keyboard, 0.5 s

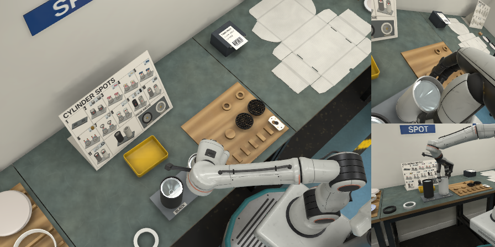R 118 1418 545, -3 100 4, 34 -2 94, 76, tips 21 16 176, 34 115 178, 9 111 178, -14 61 79, -31 60 72. Base. Camera 1566, 4 89 45, 100 -4 0

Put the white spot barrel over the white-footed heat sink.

> a1 s2 e17 x15
